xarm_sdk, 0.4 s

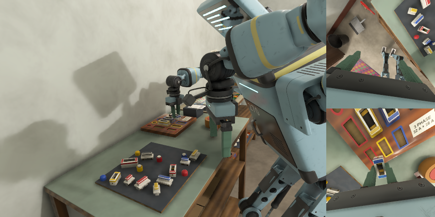R 421 -417 115, 0 1 -100, -81 -59 -1, 25. L 345 259 267, 0 0 -100, 0 -100 0, 110. Base. Camera 488 774 539, 1 -95 -30, -100 2 -9
right.set_servo_cartesian([421.3, -417.0, 114.8, -179.7, 0.3, -53.9])
right.set_gripper_position(194)
left.set_servo_cartesian([345.2, 259.5, 266.9, 179.9, -0.1, 0.1])
left.set_gripper_position(850)
base.move(0.0, 0.0, 0.0)

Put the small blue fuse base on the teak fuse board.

right.set_servo_cartesian([390.0, -497.4, 92.8, -179.8, 0.1, -40.0])
right.set_gripper_position(4)
left.set_servo_cartesian([345.2, 259.4, 267.4, 179.9, -0.2, 0.1])
base.move(-0.2, -0.1, 0.0)
